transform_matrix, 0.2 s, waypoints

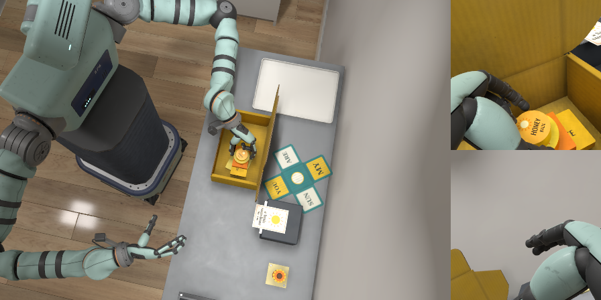R 507 -263 236, 19 97 -13, 95 -15 27, 81, tips 13 -10 103, 18 89 104, 3 90 105. L 579 49 65, 14 -53 -84, -97 -25 0, 32, tips 13 -8 105, 13 -70 105, 5 -36 62. Base. Camera 681 -267 1280, -12 24 -96, 89 45 0
right matrix: -0.244 0.950 0.194 0.507 0.173 -0.155 0.973 -0.263 0.954 0.271 -0.127 0.236; gripper: 0.081; thumb: 0.013 -0.010 0.103; index: 0.018 0.089 0.104; middle: 0.003 0.090 0.105
left matrix: 0.211 -0.968 0.137 0.579 -0.812 -0.251 -0.527 0.049 0.545 0.000 -0.839 0.065; gripper: 0.032; thumb: 0.013 -0.008 0.105; index: 0.013 -0.070 0.105; middle: 0.005 -0.036 0.062
base: 0.000 0.000 0.000

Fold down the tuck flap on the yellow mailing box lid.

right matrix: -0.241 0.951 0.194 0.508 0.166 -0.157 0.974 -0.262 0.956 0.267 -0.120 0.236
left matrix: 0.211 -0.968 0.137 0.576 -0.811 -0.251 -0.528 0.052 0.545 0.001 -0.838 0.084; middle: 0.005 -0.037 0.062
base: 0.000 0.001 0.000
